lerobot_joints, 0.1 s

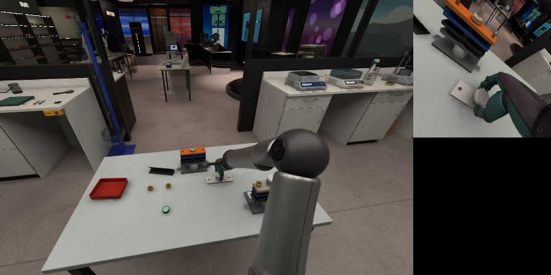R joints 33 34 27 101 -41 13 27, 607 -96 34, 0 0 -100, 100 -10 0, 37, tips 15 22 124, 24 74 125, 6 73 125, -10 43 56, -22 42 51. Torso joints 586. Base. Camera 28 130 672, 81 -22 -54, -26 -97 0
{"j1.pos": 33.4, "j2.pos": 34.4, "j3.pos": 26.7, "j4.pos": 100.9, "j5.pos": -41.4, "j6.pos": 13.2, "j7.pos": 27.5, "grip.pos": 38, "thumb_x.pos": 15.1, "thumb_y.pos": 21.9, "thumb_z.pos": 124.2, "index_x.pos": 24.0, "index_y.pos": 74.0, "index_z.pos": 125.4, "middle_x.pos": 6.2, "middle_y.pos": 73.3, "middle_z.pos": 125.2, "ring_x.pos": -10.4, "ring_y.pos": 42.7, "ring_z.pos": 55.9, "little_x.pos": -21.9, "little_y.pos": 41.8, "little_z.pos": 50.8, "t1.pos": 585.8, "forward.pos": 0.0, "left.pos": 0.0, "turn_left.pos": 0.0}

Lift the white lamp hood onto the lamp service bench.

{"j1.pos": 33.4, "j2.pos": 34.4, "j3.pos": 26.6, "j4.pos": 101.0, "j5.pos": -41.4, "j6.pos": 13.2, "j7.pos": 27.5, "grip.pos": 47, "thumb_x.pos": 15.1, "thumb_y.pos": 15.9, "thumb_z.pos": 124.1, "index_x.pos": 23.5, "index_y.pos": 79.9, "index_z.pos": 125.4, "middle_x.pos": 6.2, "middle_y.pos": 78.8, "middle_z.pos": 125.2, "ring_x.pos": -10.5, "ring_y.pos": 42.8, "ring_z.pos": 57.3, "little_x.pos": -21.7, "little_y.pos": 41.3, "little_z.pos": 52.3, "t1.pos": 585.8, "forward.pos": 0.0, "left.pos": -0.1, "turn_left.pos": 0.0}
